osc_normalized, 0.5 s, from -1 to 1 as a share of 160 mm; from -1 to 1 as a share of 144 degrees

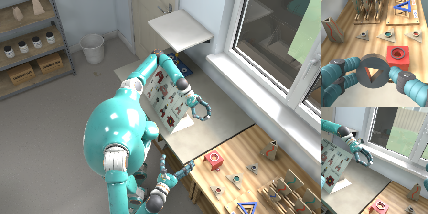R 306 -237 445, 37 92 -7, 89 -34 29, 126, tips 0 -75 146, 12 74 147, -12 74 147. L 463 171 271, 64 -51 -57, -71 -67 -20, 36, tips 0 26 145, 12 -26 146, -12 -27 146. Base. Camera 268 -909 1665, -4 63 -78, 100 8 1

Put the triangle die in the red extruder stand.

[0.000, 0.000, 0.000, 0.000, 0.000, 0.000, -1.00, 0.000, 0.000, 0.000, 0.000, 0.000, 0.000, 0.000, 0.000, 0.000, 0.240, -0.506, -0.408, 0.150, 0.109, -0.060, 0.67, 0.000, 0.000, 0.000, 0.000, 0.000, 0.000, 0.000, 0.000, 0.000, 0.000, 0.000, 0.000]
